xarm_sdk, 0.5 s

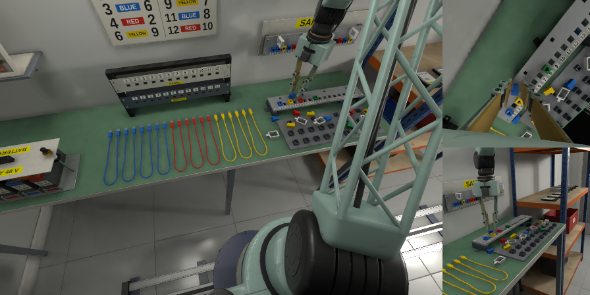R 711 -328 928, -4 4 -100, -87 -49 1, 28. Base. Camera 49 194 1579, 53 -12 -84, -22 -98 0
arm.set_servo_cartesian([710.9, -328.3, 928.4, 179.2, 3.0, -60.6])
arm.set_gripper_position(134)
base.move(0.0, 0.0, 0.0)

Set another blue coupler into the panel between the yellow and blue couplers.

arm.set_servo_cartesian([699.8, -310.3, 950.3, 174.2, -13.4, -60.1])
arm.set_gripper_position(144)
